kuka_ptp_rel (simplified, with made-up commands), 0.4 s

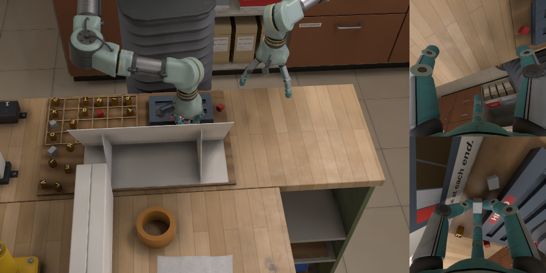R joints 85 12 -97 88 -125 97 58, 501 -2 881, 0 0 -100, -98 19 0, 16, tips 0 -17 146, 13 9 146, -13 7 146. L joints 104 53 -103 115 -115 102 -60, 443 261 990, 0 0 -100, 0 -100 0, 142, tips 0 82 147, 71 -41 147, -71 -41 147. Torso joints 375. Base. Camera 1572 -190 2214, -60 14 -78, 19 98 2

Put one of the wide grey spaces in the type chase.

R: PTP_REL {A1 3.34, A2 3.88, A3 1.99, A4 7.57, A5 0.70, A6 4.05, A7 7.61}
R: GRIP(0.9)
R: SET_index({index_x 0.3, index_y -1.1, index_z -0.3})
R: SET_middle({middle_x -0.1, middle_y 0.0, middle_z 1.0})
L: PTP_REL {A1 0.01, A2 -0.03, A3 0.01, A4 0.05, A5 -0.01, A6 0.02, A7 0.06}
